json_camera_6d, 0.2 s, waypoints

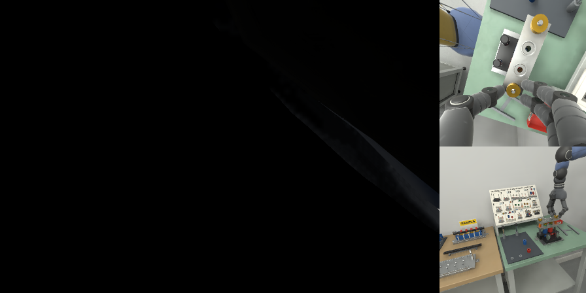R -20 122 588, 1 85 53, 78 -34 53, 29, tips 0 -27 177, 15 25 178, -15 25 179. Camera 1435, -2 -85 -53
{"arm": {"position": [-0.020, 0.122, 0.588], "rotation": [-0.628, -0.407, 0.663, 0.778, -0.341, 0.528], "gripper": 0.029, "thumb": [0.000, -0.027, 0.177], "index": [0.015, 0.025, 0.178], "middle": [-0.015, 0.025, 0.179]}}

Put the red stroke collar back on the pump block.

{"arm": {"position": [-0.020, 0.109, 0.581], "rotation": [-0.630, -0.403, 0.663, 0.776, -0.344, 0.528], "gripper": 0.026, "thumb": [0.000, -0.025, 0.177], "index": [0.015, 0.023, 0.178], "middle": [-0.015, 0.024, 0.179]}}
